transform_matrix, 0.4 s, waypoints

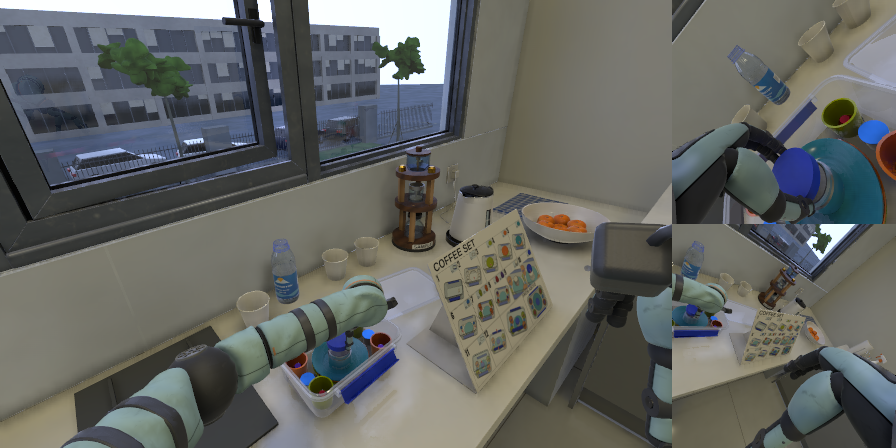R 363 -79 1212, 0 -1 -100, 100 0 0, 81, tips 13 -10 103, 18 89 104, 3 90 105. L 648 261 845, 1 1 -100, -46 -89 -1, 50, tips 13 -8 104, 17 -71 105, 3 -70 105. Base. Camera 153 36 1395, 83 36 -43, 38 -92 -5
right matrix: 0.000 1.000 -0.003 0.363 1.000 0.000 -0.006 -0.079 -0.006 -0.003 -1.000 1.212; gripper: 0.081; thumb: 0.013 -0.010 0.103; index: 0.018 0.089 0.104; middle: 0.003 0.090 0.105
left matrix: 0.889 -0.458 0.015 0.648 -0.458 -0.889 0.008 0.261 0.009 -0.014 -1.000 0.845; gripper: 0.050; thumb: 0.013 -0.008 0.104; index: 0.017 -0.071 0.105; middle: 0.003 -0.070 0.105
base: 0.000 0.000 0.000

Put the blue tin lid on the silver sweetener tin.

right matrix: 0.000 1.000 -0.002 0.363 1.000 0.000 -0.001 -0.079 -0.001 -0.002 -1.000 1.212
left matrix: 0.889 -0.458 0.017 0.648 -0.458 -0.889 0.009 0.262 0.011 -0.016 -1.000 0.818; gripper: 0.035; thumb: 0.015 -0.037 0.098; index: 0.018 -0.052 0.102; middle: 0.003 -0.061 0.103
base: 0.000 -0.001 0.001
